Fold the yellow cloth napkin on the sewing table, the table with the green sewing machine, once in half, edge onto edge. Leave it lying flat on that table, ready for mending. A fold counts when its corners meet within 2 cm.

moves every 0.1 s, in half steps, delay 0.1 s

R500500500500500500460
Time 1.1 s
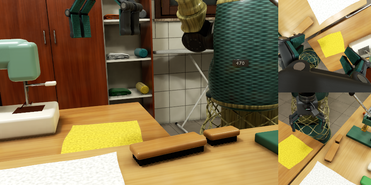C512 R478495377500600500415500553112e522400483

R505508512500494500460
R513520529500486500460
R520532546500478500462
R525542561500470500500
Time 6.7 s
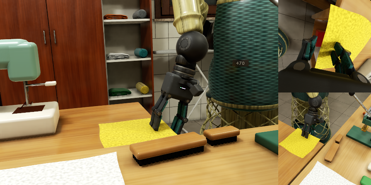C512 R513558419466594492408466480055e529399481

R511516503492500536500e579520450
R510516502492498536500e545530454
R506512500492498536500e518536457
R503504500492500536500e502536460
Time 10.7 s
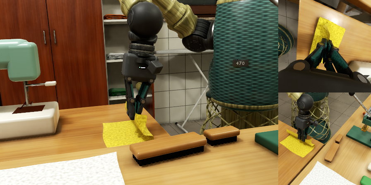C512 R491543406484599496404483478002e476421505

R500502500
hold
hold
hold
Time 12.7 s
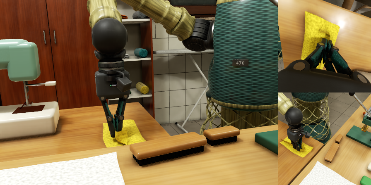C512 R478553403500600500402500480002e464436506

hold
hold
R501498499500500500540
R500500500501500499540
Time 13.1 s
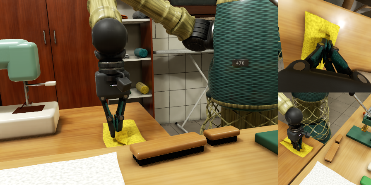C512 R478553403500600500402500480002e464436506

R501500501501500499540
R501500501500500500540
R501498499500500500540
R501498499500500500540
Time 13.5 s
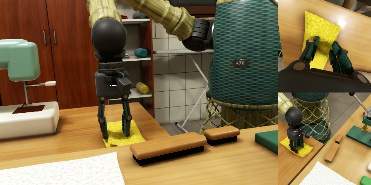C512 R478553403500600500402500480042e464436506

R500500500500500500540
R501500501500500500540
R501500501500500500540
R501500499500500500534
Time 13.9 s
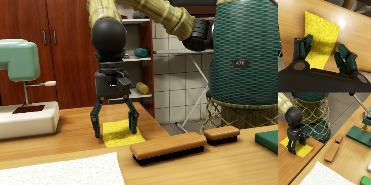C512 R478553403500600500402500480078e464436506

hold
hold
hold
hold
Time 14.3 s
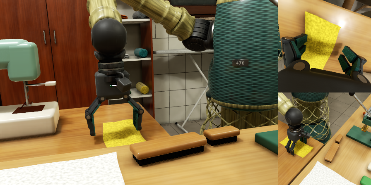C512 R478553402500600500402500480112e464436506

hold
hold
R503500489
R510502467
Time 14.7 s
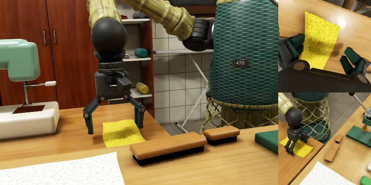C512 R478553402500600500402500480112e464436506

R516512448e515518454
R516524446e516526448
R511530461e511524458
R505528479e506518473
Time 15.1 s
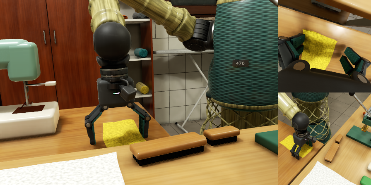C512 R481557392500600501402501480112e467440497

R502520493499500501500e501510489
R501510499
hold
hold
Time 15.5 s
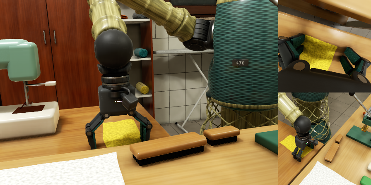C512 R481560391500600500402500480112e468443494

R501478501
R501452504
R501424513e503464533
R502410523500498500500e499458547
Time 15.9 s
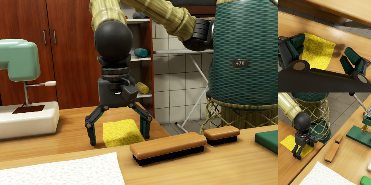C512 R482555391500600500402500480112e468440495

R501408534e497454554
R502414544e497454559
R504420555501498501500e496458568
R504426561
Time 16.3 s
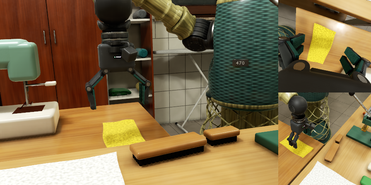C512 R482534399500600499402500479112e468430507

R504440558
R505458547501500499500
R501480526
R500494508
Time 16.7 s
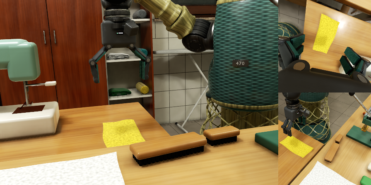C512 R483522411500600499402499478112e467423521

hold
hold
hold
hold
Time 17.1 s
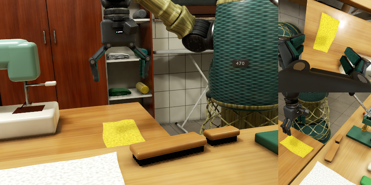C512 R483522411500600500402500478112e467422522

hold
hold
hold
hold
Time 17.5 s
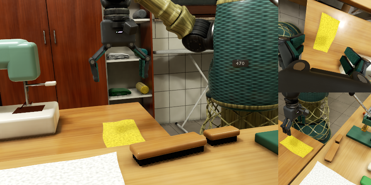C512 R483522411500600500402500478112e467422522

hold
hold
hold
hold
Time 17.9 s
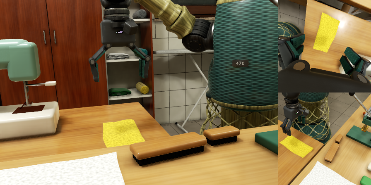C512 R483522411500600500402500478112e467422522

hold
hold
hold
hold
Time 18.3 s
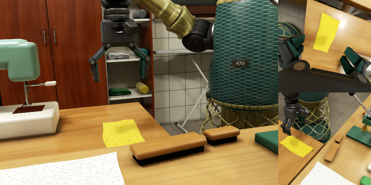C512 R483522411500600500402500478112e467422522

done
